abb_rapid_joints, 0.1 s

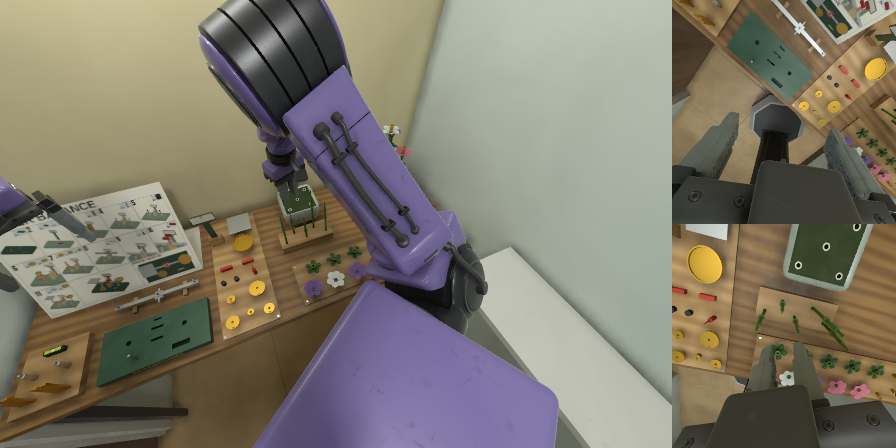R joints 144 -8 -28 106 47 -54 -20, 481 -383 243, 4 -1 -100, -14 -99 0, 22. L joints 141 -7 29 62 16 -96 58, 565 38 404, 0 0 -100, 0 -100 0, 94. Torso joints 829. Base. Head -55 52. Camera 94 -61 730, 35 -50 -79, -82 -57 0
T_ROB_R: MoveAbsJ [144.0,-8.4,-28.3,105.9,46.7,-54.3,-19.5], vmax, fine, tool0;
T_ROB_R: g_MoveTo 21.6;
T_ROB_L: MoveAbsJ [141.1,-7.2,28.8,62.4,16.3,-95.9,58.3], vmax, fine, tool0;
T_ROB_L: g_MoveTo 94.0;
Set_torso [828.8];
Set_base [0.0,0.0,0.0];
Set_head [-54.9,52.2];

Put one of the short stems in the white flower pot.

T_ROB_R: MoveAbsJ [135.8,-6.8,-27.3,103.2,50.1,-45.4,-19.6], vmax, fine, tool0;
T_ROB_L: MoveAbsJ [141.2,-7.1,28.8,62.6,16.2,-95.8,58.2], vmax, fine, tool0;
Set_head [-54.8,52.2];
